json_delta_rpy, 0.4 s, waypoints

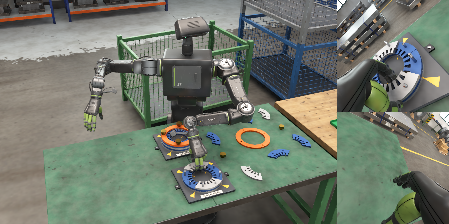R 334 -484 169, 0 1 -100, 99 -17 0, 96, tips 15 -12 123, 21 106 124, 4 106 125, -13 107 122, -28 104 102. L 507 64 51, 0 2 -100, -90 -45 -1, 44, tips 13 -14 124, 24 -73 126, 7 -73 125, -10 -43 56, -22 -42 51. Base. Camera 1861 49 1217, -84 -8 -53, -8 100 -1

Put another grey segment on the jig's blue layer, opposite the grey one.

{"right": {"position": {"x": -0.2, "y": 0.2, "z": 0.1}}, "left": {"position": {"x": -0.4, "y": 0.1, "z": 1.0}, "rotation": {"roll": 0.0, "pitch": 0.1, "yaw": 0.0}, "grip": 0.65, "thumb": {"thumb_x": 0.8, "thumb_y": 8.0, "thumb_z": 0.1}, "index": {"index_x": -0.1, "index_y": -11.7, "index_z": 0.1}, "middle": {"middle_x": 0.0, "middle_y": -11.0, "middle_z": 0.3}, "ring": {"ring_x": 0.0, "ring_y": 2.0, "ring_z": 2.5}, "little": {"little_x": 0.0, "little_y": 1.0, "little_z": 2.5}}, "base": {"forward": 0.1, "left": -0.1, "turn_left": 0.0}}
